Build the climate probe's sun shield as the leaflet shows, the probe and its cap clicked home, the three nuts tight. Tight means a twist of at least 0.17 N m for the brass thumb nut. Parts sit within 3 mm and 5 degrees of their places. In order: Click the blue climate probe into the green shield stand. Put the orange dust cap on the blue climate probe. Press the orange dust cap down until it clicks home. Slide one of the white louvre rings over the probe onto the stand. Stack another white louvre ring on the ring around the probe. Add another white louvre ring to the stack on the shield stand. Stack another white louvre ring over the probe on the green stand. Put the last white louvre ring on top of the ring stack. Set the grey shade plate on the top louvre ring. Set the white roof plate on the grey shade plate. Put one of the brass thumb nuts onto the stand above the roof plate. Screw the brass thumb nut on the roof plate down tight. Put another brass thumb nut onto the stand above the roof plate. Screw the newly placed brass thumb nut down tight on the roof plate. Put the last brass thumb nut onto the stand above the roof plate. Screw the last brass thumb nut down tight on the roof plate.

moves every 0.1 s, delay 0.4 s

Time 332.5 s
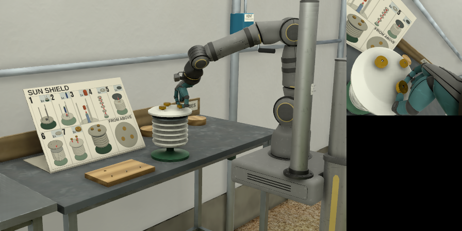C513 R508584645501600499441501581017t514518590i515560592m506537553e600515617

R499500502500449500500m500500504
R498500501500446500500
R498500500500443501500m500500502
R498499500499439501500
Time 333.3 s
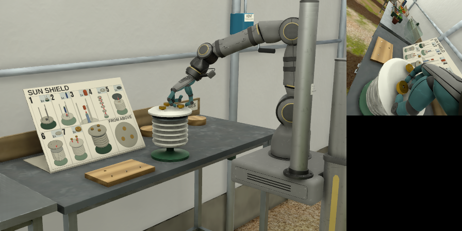C513 R507583645501600500414501449019t514517590i514561592m506537562e596515625

R501501499499441499500t499498500i500495500
R501501500499480499500i500499500
R501500501500525500500t499501499i500497498m500500499
R502499503500556500500t500505498i501495497m500500497
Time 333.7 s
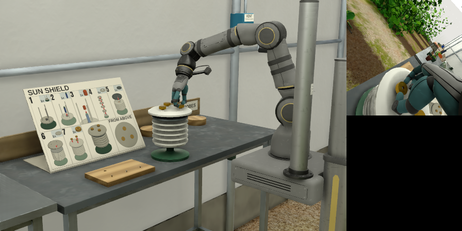C513 R506583645500600500480500402012t515521591i515556592m506537562e577521632

R502499503500565500500t501505498
R502499503500567500500t501505499i501494498m500500497
R502499503500567500500m500500497
R503499502500564500500
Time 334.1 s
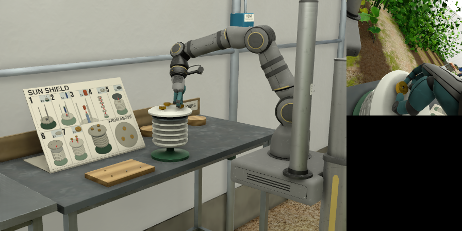C513 R506584644500600500454500411011t514522590i515554591m506537561e578520631

R503499502500561500500i501494497m500500497
R503499502501556500500
R502499501501553501500
R502499501501550501500m500500498
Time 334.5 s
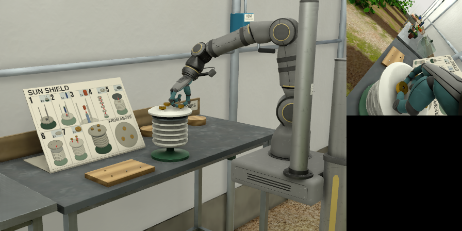C513 R507584645501600499404501473011t514523590i514555592m506537557e597515625

R502499500500551501500m500500498
R502499500500552500500
R502499500501556500500m500501498
R502499500502560500500
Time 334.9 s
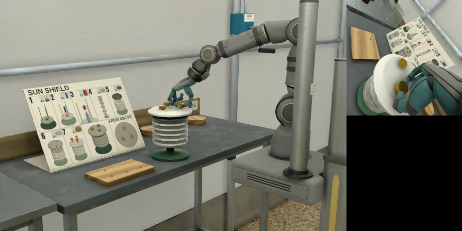C513 R507584645501600499408501538010t514523590i514555591m506537555e605515620

R501499500502564500500t500501499i501497499m500501500
R501499500501566501500t499500500i500500501m500499501
R501499501501542501500t500499500i500501500
R500499501501497500500t500498500i499502500
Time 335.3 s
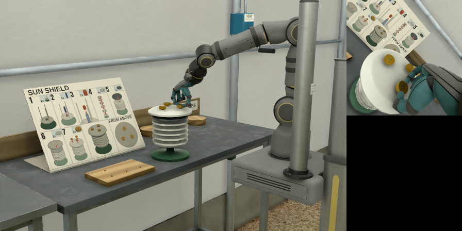C513 R508584645501600499455501589011t515523590i515555591m506538553e599515618

R500499502500458500500t500497500i499502500
R501499502500438500500t500497500i499503500
R500500502500436500500t500496500i500504500
R499499502500440501500t500498500m500500504
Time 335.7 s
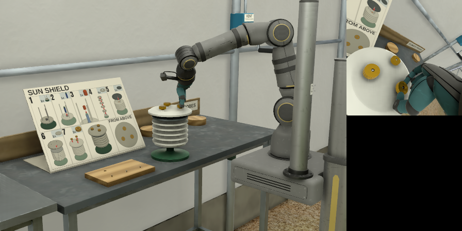C513 R508584645500600499495501600013t514522590i514557592m506537554e588517625

R498499502500445501500i500502500m500500505
R499498503500448501500m500500505
R499499503500450501500m500500505
R499500502500449500500
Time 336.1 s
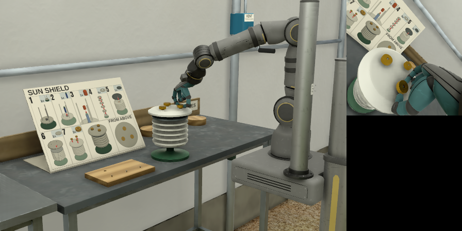C513 R508584645501600499422501562019t514517590i514561592m506536556e603515617

R498500501500446500500
R498500500500443501500
R497499500499439501500
R498499499499436501500t500503500i500497500
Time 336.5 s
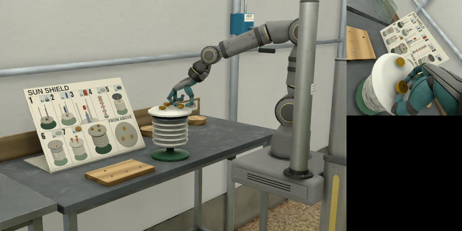C513 R507584645501600500400501503019t514518590i514561592m506536561e605515621

R498500499500434501500t500505500i500495500
R500500499500433501500i500495500
R500500499499433500500i501495500
R501500499499437499500t500498500i501495500
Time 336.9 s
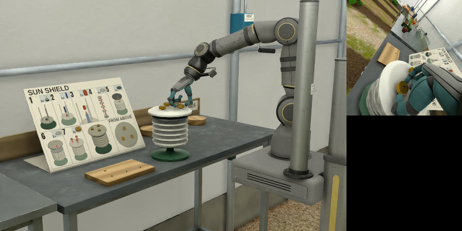C513 R507583645501600500419501441018t514518590i514561592m506536562e592516627

R501501499499457499500i500499500
R502500500500479500500t500501499i500497498
Rt501505498i501495497m500500497
Rt500506498i501494497
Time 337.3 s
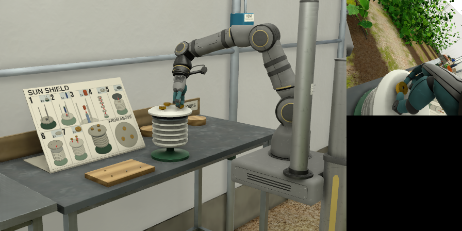C513 R506583644500600500498500400013t514520591i515555592m506536562e573523634

hold
R500499501500504500500t500506498i501492497m500500497
R500500502500524500500t501506498
R500500502500546500500m500500497
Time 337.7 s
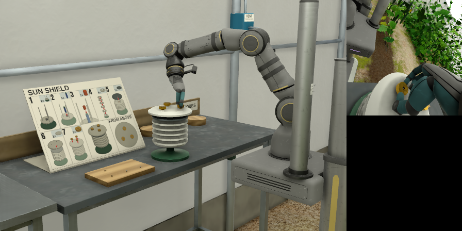C513 R507584644500600500508500400011t514522590i515555591m506537559e570525635

R501500502500561500500m500500497
R501500503500566500500
R501500503500567500500
R502500503500566500500m500501498
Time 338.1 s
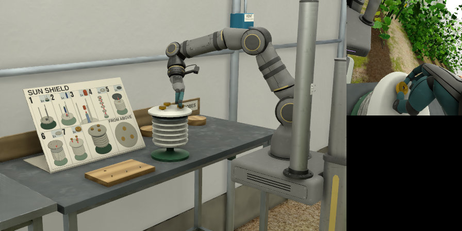C513 R506584644500600500483500401010t514522590i515555591m506537557e575522633

R502500502500563500500
R503500502500560500500
R503500502500557500500
R502500501500553501500
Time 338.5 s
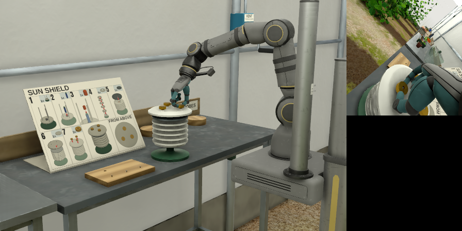C513 R507584645501600500416501446011t515523590i514555591m506537554e593516626

R502500500500550501500
R502500500500550500500
R502500500500552500500
R502500500501556499500
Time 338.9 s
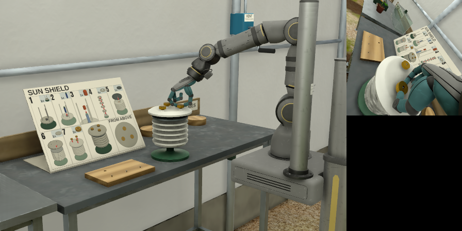C513 R507584645501600499401501516011t515523590i514555592m506538553e605515621

R502500500501561500500
R501500500501565500500t500502499i501496498
R501500500501566500500t499500500i500499500
R501499500501541500500t500499500i500501500
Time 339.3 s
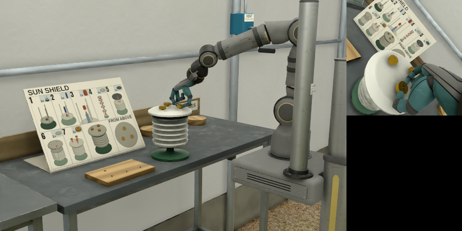C513 R508584645501600499438502579011t515523590i514555592m506538553e602515617

R501499502501497500500t500498500i500502500
R501499502500458500500t500497500i500503500
R501500502500438500500t500497500
R499500502500436500500t499495500i499504500m500499503
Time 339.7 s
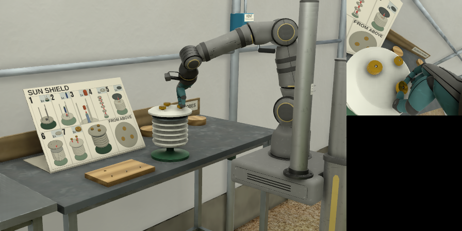C513 R508584645500600499499501600012t514522590i514556592m506538553e587517626

R499499502500440501500t499497500m500499506e531500490
R498498502500445501500m500499506
R499499502500448501500m500500505
R499499503500449501500m499500504
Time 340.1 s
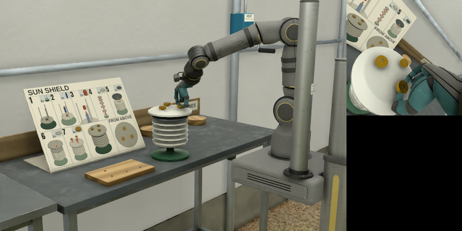C513 R508584645501600500434501575018t514517590i514560592m506537554e600515617

R499500502500449500500
R498500502500447500500m500500502
R498500501500443500500
R497499500499439501500
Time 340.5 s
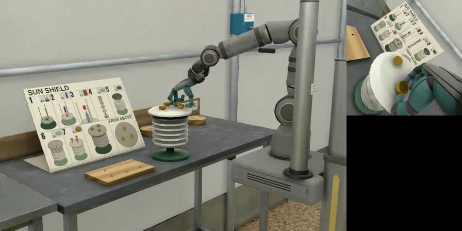C513 R508584645501600500402501519019t514517590i514561592m505536561e605515620

R498499499499436501500t500503500i500497500
R498500499499434501500t501505500i501495500
R499500499499433501500i501495500
R500500499499433500500i501495500
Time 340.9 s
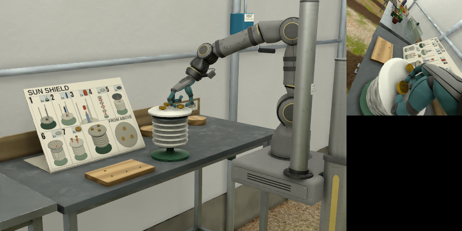C513 R507584645501600500414501449019t514517590i514561592m505536562e596515625

R501500499499441500500t500502500i500495500
R501500500500480500500t499497500i500497500
R501500501500524500500t499500499i500497498
R502499503500556500500t500504498i501496497m500500498
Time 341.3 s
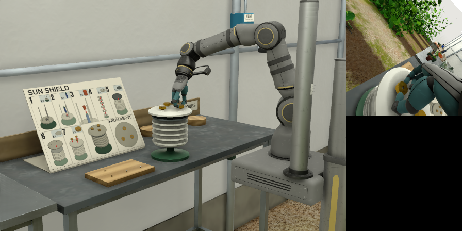C513 R506584644500600500470500405013t515521591i515556592m505536562e577521631

R502499503500566500500t500506498i501494497m500500497
R502499503500568500500
R502499503500567500500t501506499i501492498m500500497
R503500502500564500500m500500497
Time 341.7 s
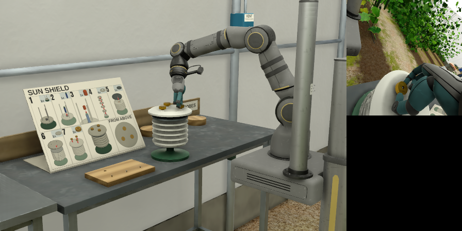C513 R506584644500600500464500407012t514521590i515554591m506536562e578520631

R503500502500561500500t501505498i501492497
R503500501500557501500m500500497
R502500501500553501500
R502500500500551501500
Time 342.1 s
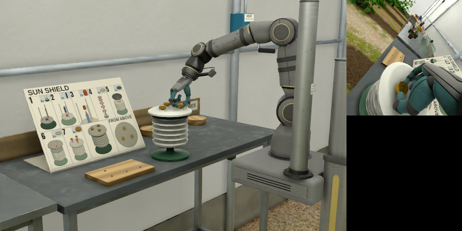C513 R507584645501600500404501473010t514523590i514555592m506536558e597515625

R502500500500551500500m500500498
R502500500501552500500
R502500500501556500500
R502500500501561501500m500501499
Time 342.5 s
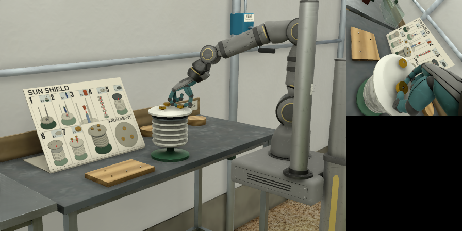C513 R507584645501600499405501531010t514523590i514555592m506536555e605515620

R502500500501565501500t500502499i501496498
R501499500501566501500t499500500i500500501m500500501
R501499500501542500500t500499500i500501500m500499501
R500500501501497500500t500498500i500502500
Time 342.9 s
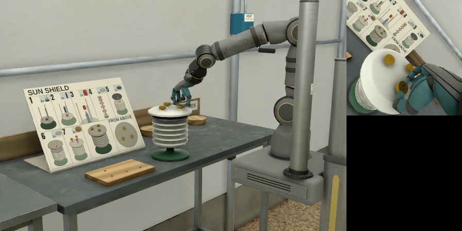C513 R508584645501600499446502584010t515523590i514555592m506537553e599515619

R500500502500457500500t500497499i499502499
R501499502500438500500t500497500i499503500
R500499502500436500500t499495500i499505500m500500503
R499499502500440501500t500498501m500500505
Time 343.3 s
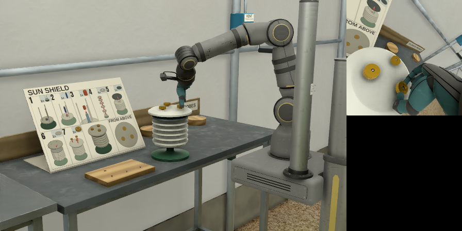C513 R508584645500600500487500599013t514521590i514557592m506536554e588517625

R498499502500445501500t500499500m500500505
R499499503500448501500m500500505
R499499503500450500500
R499500502500449500500i500499500
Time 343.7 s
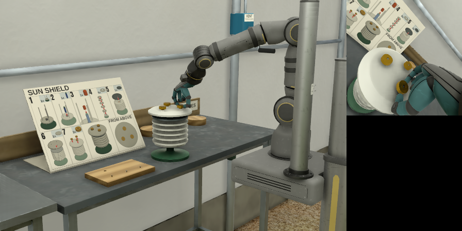C513 R508584645501600499427501568019t514517590i514561592m506536557e603515617

R498500501500446500500
R498500500500443501500
R498499500499439501500
R498499499499436501500t500503500i500497499m500500501
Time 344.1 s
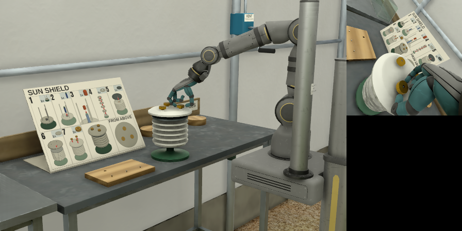C513 R507584645501600500400501503019t514517590i514562592m506536562e604515621

R498500499499434501500t501505500i501495499
R499500499500433501500i501495500
R500500499500433500500t500503500i500495500
R501500499499441500500t500501500i501495500e455522512
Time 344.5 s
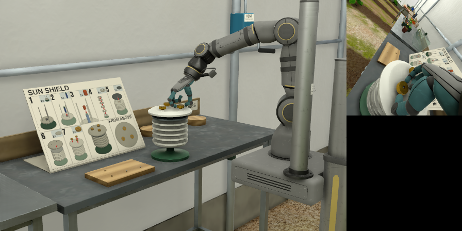C513 R507584645501600500426500433017t514518590i514560591m506536562e592516627

R501500500499480500500t499498500i500499500
R501500501500524500500t500501499i501497498m500500499
R502499502500556500500t500504498i501495497m500500497
R502499503500565500500t500506498i501494497
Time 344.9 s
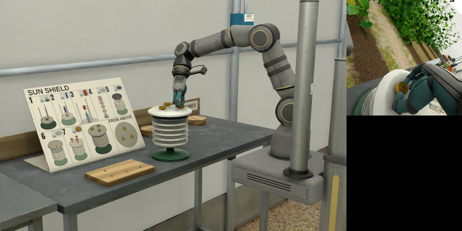C513 R506584644500600500489500401012t515521591i514556592m506536563e573523633

R502499503500567500500m500500497
R502499502500567500500t501506498i501493498m500500497
R503499502500564500500
R503500502500561500500i501492498m500500497
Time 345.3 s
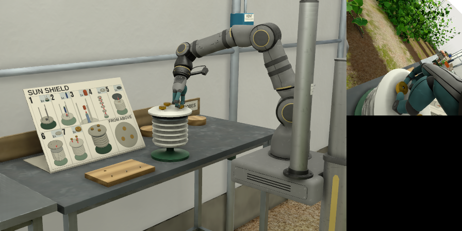C513 R506584645500600500445500416011t514522590i515555591m506536560e583518629

R502500501500557500500
R502499501500553501500
R502499500501551501500m500500498
R502500499501550501500
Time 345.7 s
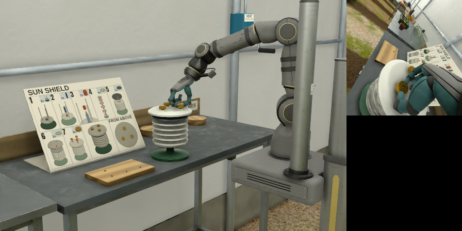C513 R507584645502600500400502491010t514523590i515555592m506536556e601515624

R502500499501552500500
R501500500500556500500m500501499
R501500500501561500500
R501499499501565501500t501502499i501496498
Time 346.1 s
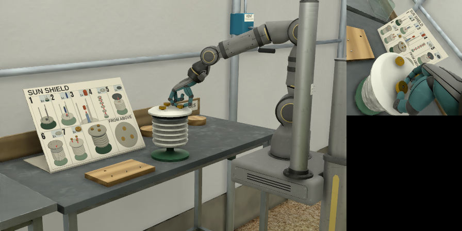C513 R508584645501600499415501552010t514523590i514555592m506536554e605515619

R501499499501566500500t499500500i500500501m500499501
R500499500501554500500t500499500i500501500
R500500501501532500500t500498500i500502500
Rt500498499i499502499
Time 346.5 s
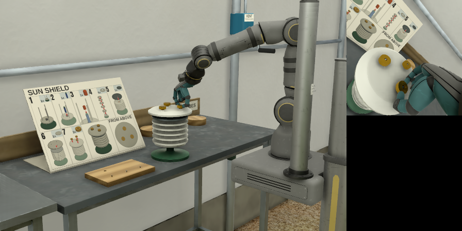C513 R508584645501600499465501594010t514523590i514555592m506537554e595515621

Rt500497500i500503500
Rt500495500i499505500m500500503
Rm500500505
R500499501500493500500t500498500m500500505
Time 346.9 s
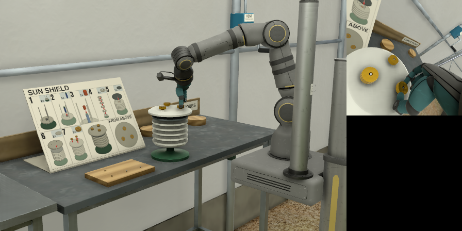C513 R508584645500600500513500599013t513521590i514557592m506536555e583518626

R500500501500472500500i500500499m500501504
R500500502500451500500m500501503
R501500502500438500500
R501499502500436500500
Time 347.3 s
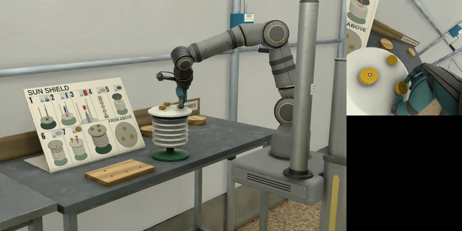C513 R508584645500600500511500599020t513516590i514562592m506536559e584518626

R499499502500439500500
R498499502500443501500
R498499502500447501500
R499499503500449501500
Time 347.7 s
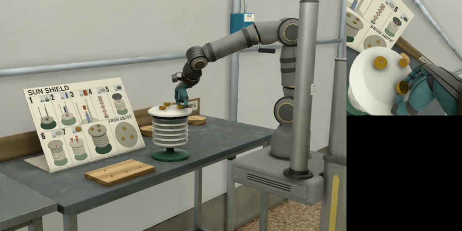C513 R508584645501600499446501584020t513517590i514561591m506537562e599515618

R499499502500450500500
R498500501500448500500
R498500500500444500500t500501500i500499500
R497499500499440501500t501505500i501495500
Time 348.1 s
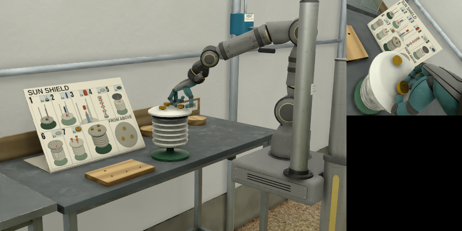C513 R508584645501600500405501531020t513517590i514561591m506537562e605515619

R498499500499436501500
R498499500499434501500t501504500i501495500
R499500500500435501500i500496500
R500500500499467501500t500502500i499501500
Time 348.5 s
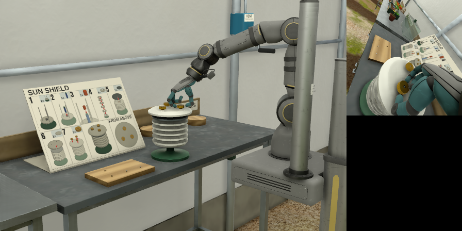C513 R507584645501600500411501455016t514519590i514558591m506537562e597515625

R501500501500512500500t500499500i500499500
R503499501500549500500t500501499i501497499m500500499
R503499501500563500500t500504498i501493497m500500497
R502500502500563500500t500505498
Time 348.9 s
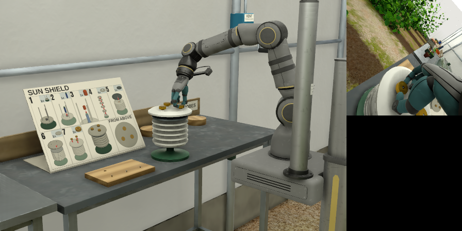C513 R506584645500600500453500412013t514521591i514557591m506537562e580519630

R502500503500560500500t501506498i501492497m500500497
R502500502500557500500m500500497
R502499502500553501500
R502499501500550501500m500500497
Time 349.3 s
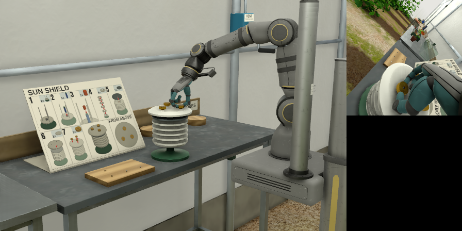C513 R507584645501600500406501467011t514522590i515555591m506537559e596515625

R502499501501550500500
R502500501501551500500
R502500501501554500500m500500498
R502500501501559500500
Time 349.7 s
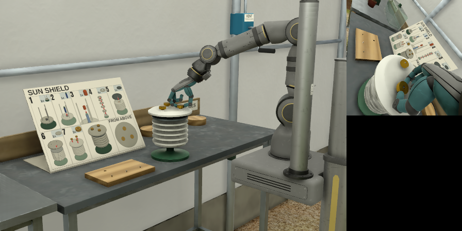C513 R507584645501600499403501525011t515523590i514555591m506537556e605515620

R502500500501563500500t500503499i501494498
R501499500501566500500t499501500i500498500m500500501
R501499500501556500500t500499500i500501500
R501500501501516500500t500498500i500502500
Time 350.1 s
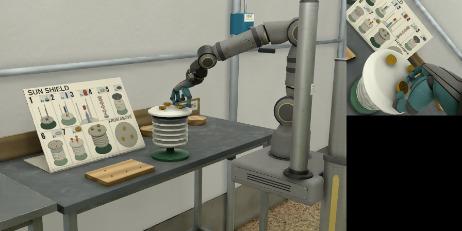C513 R508584645501600499440501580010t515523590i514555591m506537554e600515618

R501500502500472500500t500498500i500502500
R501499503500443500500t500497500i500503500
R500499502499436500500t499496500i499504500
R499499502500438501500m500500502
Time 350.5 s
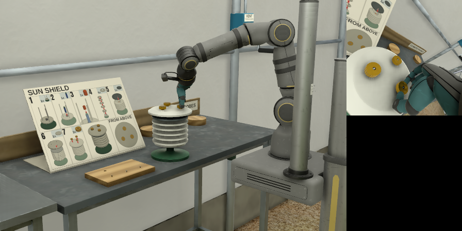C513 R508584645500600500494500600013t515521590i514557592m506537555e586517625

R499499502499443501500m500500505
R499499502500447501500m500500505
R498499502500449501500m500500505
R498500502500450501500
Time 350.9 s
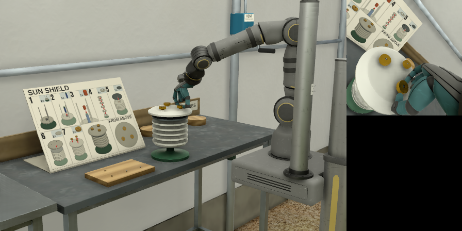C513 R508584645501600499426501567019t514517590i514561592m506537556e602515617

R498500502500448500500
R498499501500445501500
R498499500500440501500
R498499499499437501500m500500501
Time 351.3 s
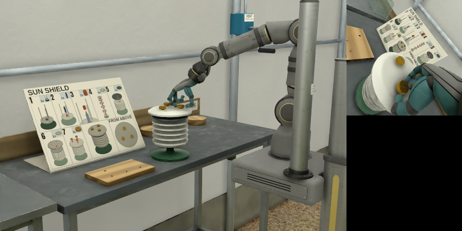C513 R507584645501600500402501518019t514517590i514561592m506537561e605515620

R498500500499448501500
R499500501499470501500
hold
hold
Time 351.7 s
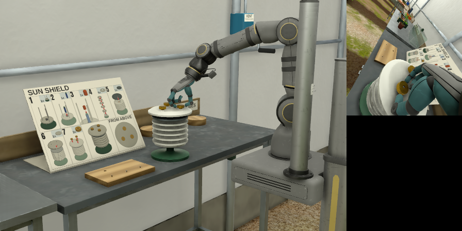C513 R507584645501600500420501440019t514517590i514561592m506537562e594516626

hold
hold
hold
Rt500503500i500496500
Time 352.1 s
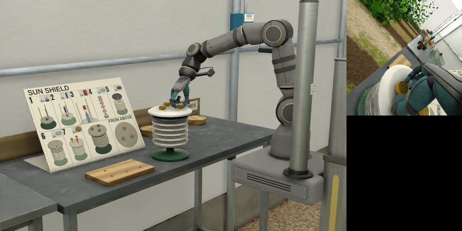C513 R506584645500600499431499427019t514517590i514561592m506537563e587517628

R500500500t501505500i501495500
Ri501495500
Rt500503500i500495500
Rt499497500i500495500
Rt500501499i501497498
Rt501508497i502492495m500500497
